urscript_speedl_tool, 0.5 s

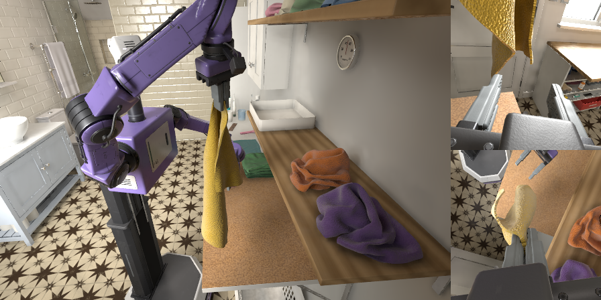R -16 171 567, 1 96 27, 80 -17 58, 7. L -39 541 728, -32 14 -94, -95 0 32, 60. Base. Camera 1647, -2 47 88, 100 3 0

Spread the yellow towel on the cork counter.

speedl(in_tool([0.002, 0.001, -0.001, 0.01, 0.01, -0.03]), a=5) # right
rq_move(244) # right
speedl(in_tool([0.003, -0.001, 0.004, 0.00, 0.00, 0.00]), a=5) # left
rq_move(93) # left
set_base([0.000, 0.000, 0.000])
